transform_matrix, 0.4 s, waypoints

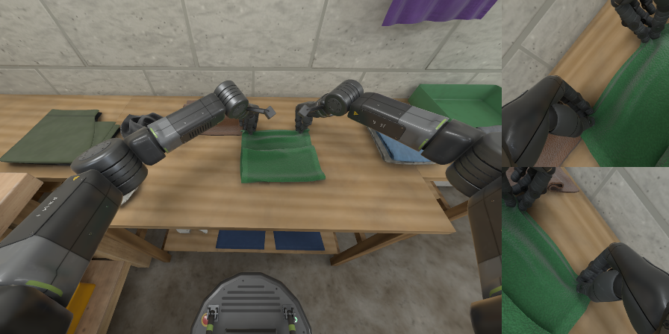R 664 -183 798, 2 1 -100, 92 39 3, 0, tips 14 39 125, 20 52 126, 4 51 126, -12 47 122, -28 49 109. L 657 -3 798, 2 -1 -100, -93 36 -3, 1, tips 15 -38 125, 20 -54 126, 4 -54 127, -12 -47 122, -27 -49 109. Base. Head 0 46. Camera 143 -1 1272, 59 0 -81, 0 -100 0
right matrix: -0.390 0.920 0.025 0.664 0.921 0.390 0.014 -0.183 0.003 0.028 -1.000 0.798; gripper: 0.000; thumb: 0.014 0.039 0.125; index: 0.020 0.052 0.126; middle: 0.004 0.051 0.126; ring: -0.012 0.047 0.122; little: -0.028 0.049 0.109
left matrix: -0.365 -0.931 0.025 0.657 -0.931 0.364 -0.009 -0.003 0.000 -0.027 -1.000 0.798; gripper: 0.001; thumb: 0.015 -0.038 0.125; index: 0.020 -0.054 0.126; middle: 0.004 -0.054 0.127; ring: -0.012 -0.047 0.122; little: -0.027 -0.049 0.109
base: 0.000 0.000 0.000
head: 0.001 0.799

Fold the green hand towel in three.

right matrix: -0.382 0.921 0.069 0.651 0.923 0.384 -0.006 -0.187 -0.032 0.062 -0.998 0.819; thumb: 0.018 0.072 0.111; index: 0.019 0.032 0.118; middle: 0.005 0.042 0.121
left matrix: -0.359 -0.931 0.069 0.650 -0.933 0.360 0.005 0.001 -0.030 -0.063 -0.998 0.820; gripper: 0.000; thumb: 0.019 -0.068 0.111; index: 0.019 -0.034 0.118; middle: 0.005 -0.042 0.121; little: -0.028 -0.050 0.110
head: -0.002 0.798
